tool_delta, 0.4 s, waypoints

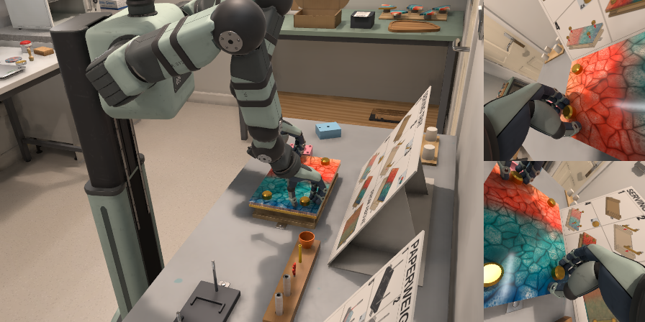R 104 634 911, -1 100 -1, 90 1 43, 36, tips 12 15 104, 18 63 106, 4 64 105, -10 64 103. L 93 634 1131, -1 100 1, -90 -1 -43, 36, tips 13 -15 104, 18 -63 105, 4 -64 105, -11 -64 102. Base. Camera 700, -3 49 87, 100 7 0

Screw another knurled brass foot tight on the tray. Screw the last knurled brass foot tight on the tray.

R500500500499500407499t500500500i500500500m500500500r500500500 L501499500499500408501t500501500i500500500m500500500r500500500 B500500500
